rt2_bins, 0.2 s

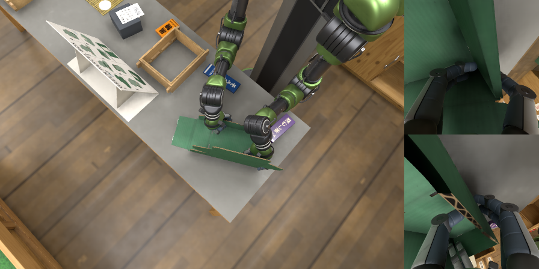R 396 168 22, -42 21 -88, -85 -43 30, 0, tips 0 1 140, 12 11 144, -12 19 147. L 387 365 32, 24 11 -97, -32 95 3, 31, tips 0 42 145, 12 1 139, -12 -12 142. Base. Camera 727 406 1167, -19 -22 -96, -84 53 5

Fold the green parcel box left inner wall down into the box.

0 129 126 131 127 126 128 255 128 128 128 128 128 128 128 128 128 130 128 131 130 128 121 226 128 128 128 128 128 128 128 128 128 128 128 128
